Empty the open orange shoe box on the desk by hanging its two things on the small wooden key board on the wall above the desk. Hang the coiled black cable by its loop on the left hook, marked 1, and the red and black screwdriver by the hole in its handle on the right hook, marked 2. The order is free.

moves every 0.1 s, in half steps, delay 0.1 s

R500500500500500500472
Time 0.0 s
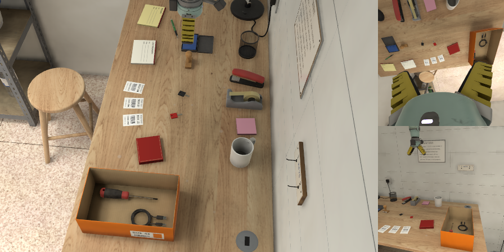C555 R505707483500600499490499401087e465651484

R499504492500502502500
R501510478498504504460
R500518454495508505460e516506502
R501524428493512507460e524510501
R497522411493516507460e525516491
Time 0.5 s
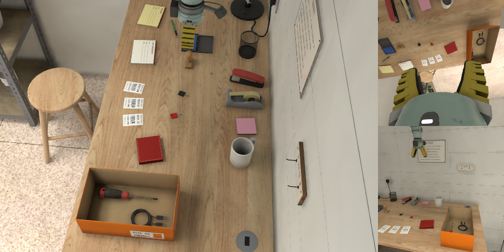C555 R505710476497600497486497401069e466652484

R492516406495516507466
R487514412497516506500
R491508442498510504500e523508495
R499502478e521492513
Re519482523
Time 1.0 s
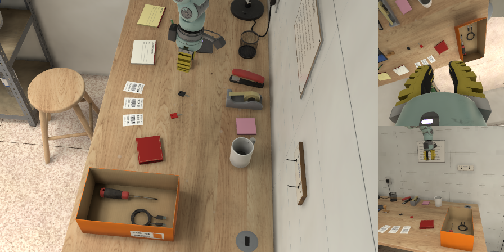C555 R502713457491599495475493404032e473656481

Re517480524
Re517480522
Re522480519
Re520478517
Re522474517
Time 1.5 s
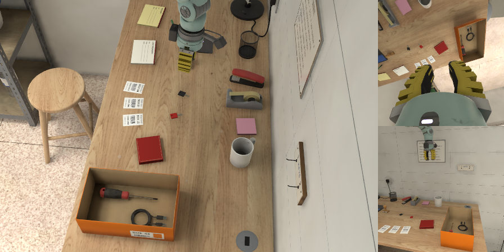C555 R502713457491599495475493404032e478651486

R495500477498504500500
R484498437498512500500e523514477
R476498408496518499500
R472498402492518497500
R470498403489516495500e526524455
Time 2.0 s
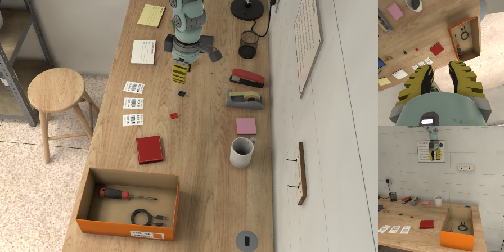C555 R499713443491599494466491406032e485652483

R465496399481516493500e523518459
R458492390469518490500e513516465
R450484387457518488500
R448474390451520486500
R445462396450520483500
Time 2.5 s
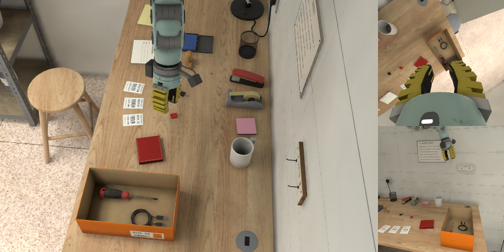C555 R488711416496595470451472417032e489658473

R440452400448520483500
R439444407449520485500
R444444418453520486500
R454452436461516487500
R467466457473512490500
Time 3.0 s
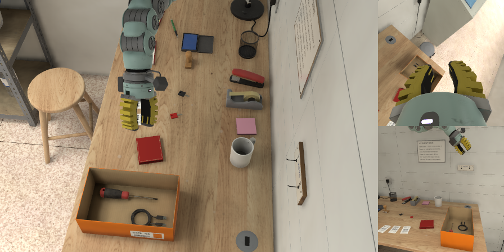C555 R473698392499574433434450445032e487661466

R481478475482506496500
hold
hold
hold
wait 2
R500504500
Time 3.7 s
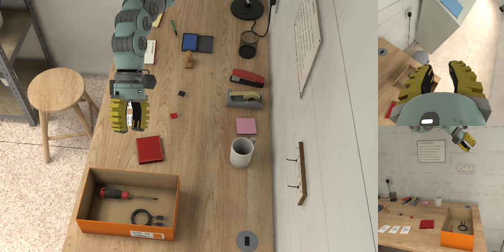C555 R470694388499567425430446453032e485662464

R500508500e508506497
R500516500e509514495
R500524500e502522498
R500528500e500530500
R500534500e500536500
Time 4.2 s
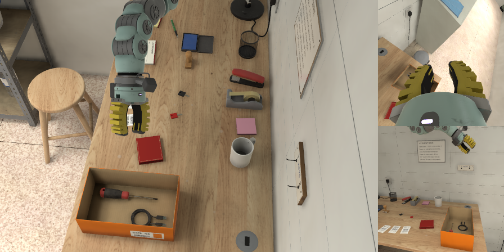C555 R470698387499567425430446453032e486665464

R500542500e500542500
R500548500e498544500
R500554500e498546502
R500548500e500544500
R500542500e500542500
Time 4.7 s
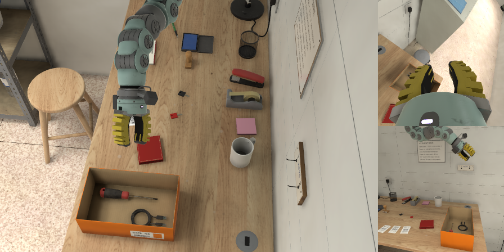C555 R470709387499567425430446453032e486676464

R500540500e500540500
R500542500e500540500
R500542500e500540500
R500538500e500540500
R500540500e500542500
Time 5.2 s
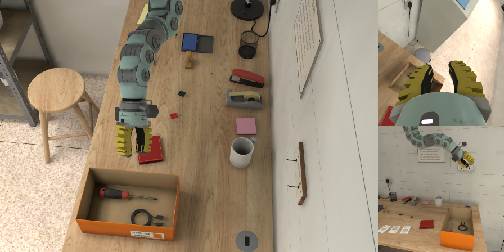C555 R470722387499567426430446453032e486689464

R500544500e500544500
R500544500e500542500
R500540500e500540500
R500538500e500540500
R500538500e500540500
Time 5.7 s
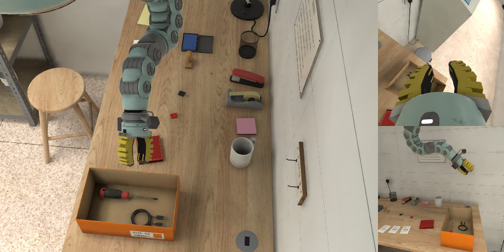C555 R470733387499567425430446453032e486700464

R500540500e500540500
R500540500e500540500
R500540502e500540500
R500540500e500540500
R500540500e500540500
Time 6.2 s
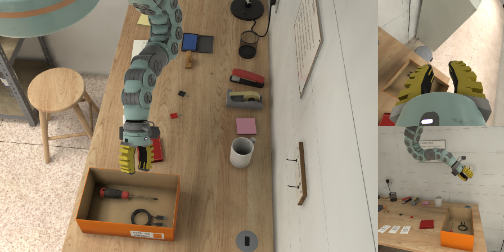C555 R470742387499567425430446453032e486709464

R500540500e500540500
R500540500e500540500
R500540500e500540500
R500538500e500540500
R500542500e500542500
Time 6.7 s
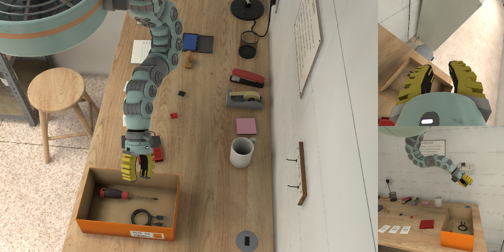C555 R470753387499567425430446453032e486720464

R500544500e500542500
R500542500e500540500
R500538500e500538500
R500536500e500538500
R500538500e500540500
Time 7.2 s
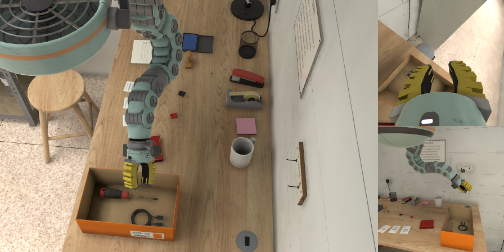C555 R470764387499567425430446453032e486731464

R500542500e500542500
R500542500e500542500
R500540500e500540500
R500540500e500540500
R500542500e500540500
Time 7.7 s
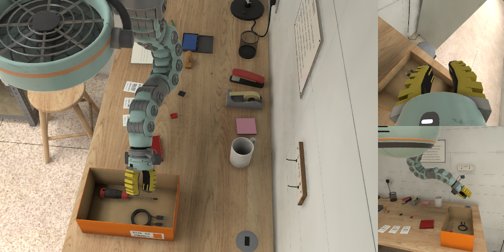C555 R470776387499567425430446453032e486743464

R500538500e500540500
R500538500e500540500
R500540500e500540500
R500536500e502538500
R500530500e502536498
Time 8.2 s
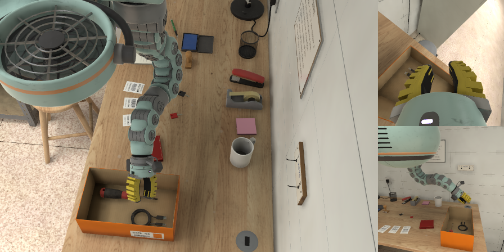C555 R470785387499567425430446453032e486752464

R500522500e502528500
R500514500e500516500
R500508500e500506500
Re500502500
hold
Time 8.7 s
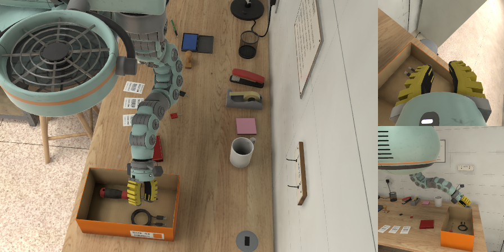C555 R470791387499567425430446453032e486758464

R500500500
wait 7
R500502500502500498500
R500512502506500497500
R499524506512498498500
R497544510525494495500
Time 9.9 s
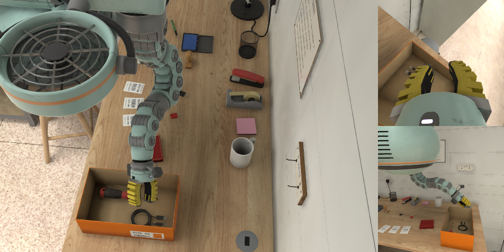C555 R470792388500569428429449451032e486758463

R496562516537490491500
R493574521548488488500
R492578527554486487500
R490568527554486487500
R490554527550488490500
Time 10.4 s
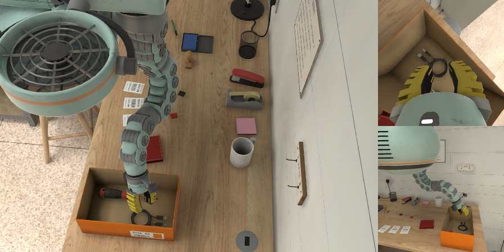C555 R469810393514591460432479430032e480762453

R491536521537492495500
R494520513523494497500
hold
R500502502504500499500
hold
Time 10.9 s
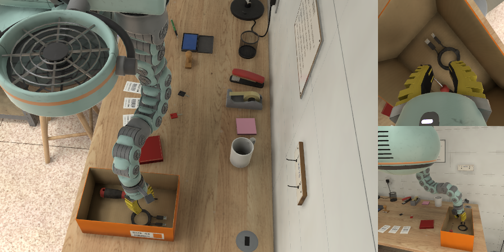C555 R467817397520597483436500423032e473763443

R500500498500500500500
R500502500
R500514502
R499528504
R501546508500498500500
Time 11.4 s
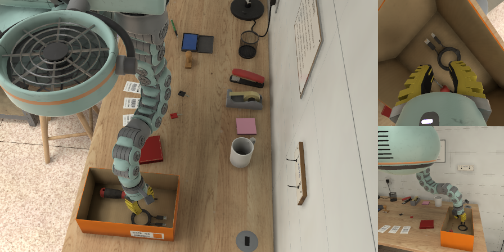C555 R467819397520597483436500423032e473763443

R503554510
R503550506
R506542503
R506534499e505508493
R506530499
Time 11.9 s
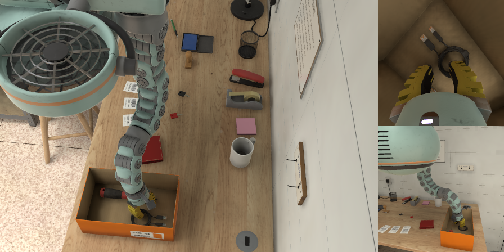C555 R468832399520597484436500423032e471767443

R505522495
R502516496
R502508498
hold
R502502500500500500490
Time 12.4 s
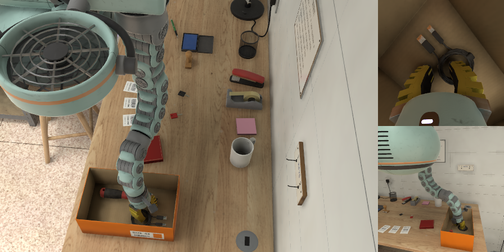C555 R469836398520597484436500423032e472768441

R502502500500500500490
R502502500500500500490
hold
hold
R500504500500500500490
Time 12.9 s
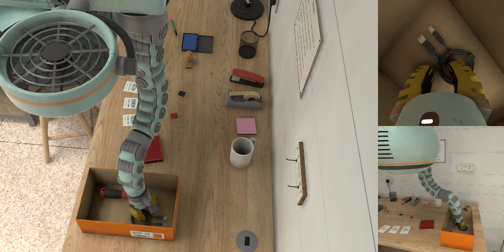C555 R469836398520597484436500423025e472768441

R498502498500500500483
hold
hold
R500502500
hold
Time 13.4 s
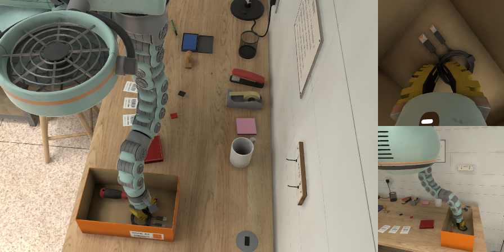C555 R469836398520597484436500423012e472768441

hold
R500500500500500500497
R500500500500500500497
R500500500500500500497
hold
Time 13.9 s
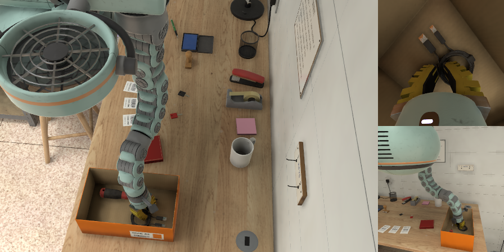C555 R469836398520597484436500423012e472768441

hold
R500496500
R498486500
R496462503
R493440505
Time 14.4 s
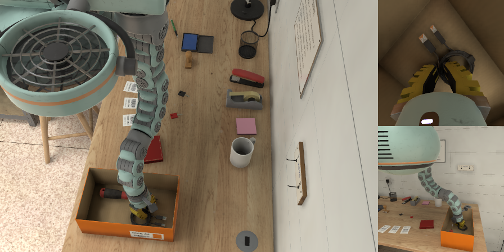C555 R469832398520597484436500423012e472767442

R493438507
R493448507
R496470503
hold
hold
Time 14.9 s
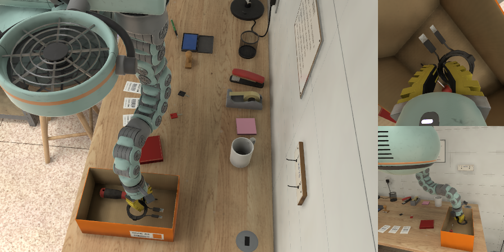C555 R467821399519597484436500423012e473764445

hold
hold
Re491502505
Re477502509
Re468502512
Re464500510
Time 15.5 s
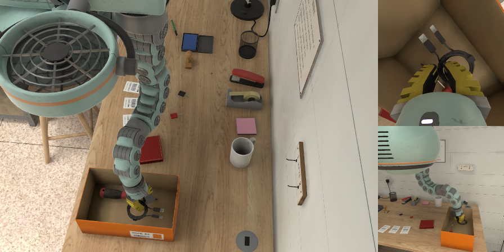C555 R467821399520597484436500423012e470765446

Re463498509
Re463494507
Re465492506
Re466492502
Re464490499
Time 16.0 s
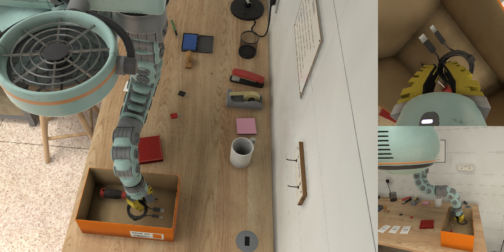C555 R467821399520597484437500423012e461764448

Re464486497
Re466484496
Re469484494
Re469482492
Re471480490
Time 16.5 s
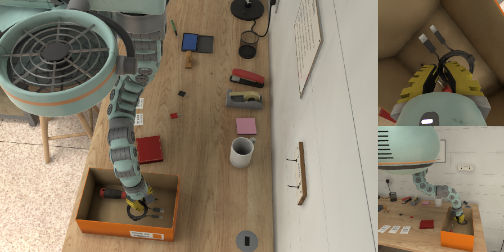C555 R467821399520597484437500423012e452760447

R502500500e473478488
R502498502500502500500e477480489
R504486501501508496500e484482496
R510470503501516490500
R526448505505530480500
